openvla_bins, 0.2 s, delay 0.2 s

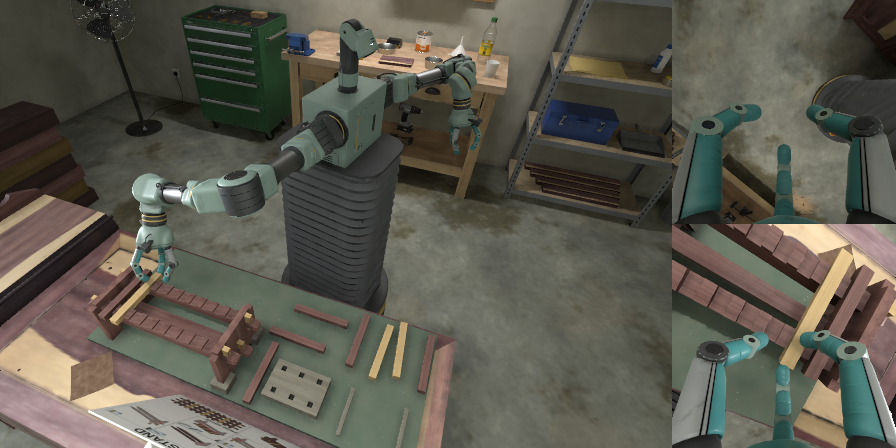R -496 140 1024, -9 95 30, -94 -18 28, 43, tips 0 -29 147, 25 15 147, -28 14 147. L 468 -285 1376, 17 84 52, -63 49 -60, 59, tips 0 37 146, 33 -19 147, -33 -19 147. Base. Camera 969, 3 -74 -67

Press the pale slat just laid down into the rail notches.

130 124 130 128 128 128 73 128 128 128 128 128 128 128 128 128 128 128 128 128 128 128 107 128 128 128 128 128 128 128 128 128 128 128 128
